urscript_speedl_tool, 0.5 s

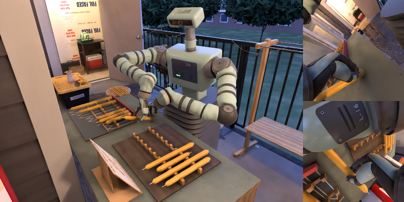R -104 535 907, -67 72 15, 41 53 -74, 15, tips 11 25 104, 17 52 105, 3 53 106. L -24 577 989, -16 99 4, 67 14 -73, 2, tips 14 -33 103, 18 -45 104, 4 -52 106. Base. Camera 1468, -2 44 90, 100 4 0

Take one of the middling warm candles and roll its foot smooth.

speedl(in_tool([-0.002, -0.027, 0.020, -0.99, 0.00, 0.03]), a=5) # right
rq_move(255) # right
set_thumb([0.000, 0.000, 0.000]) # right
set_index([0.000, 0.000, 0.000]) # right
set_middle([0.000, 0.000, 0.000]) # right
speedl(in_tool([-0.001, -0.044, 0.010, -0.93, -0.01, -0.33]), a=5) # left
rq_move(255) # left
set_thumb([0.000, 0.000, 0.000]) # left
set_index([0.000, 0.000, 0.000]) # left
set_middle([0.000, 0.000, 0.000]) # left
set_base([0.000, -0.001, 0.007])
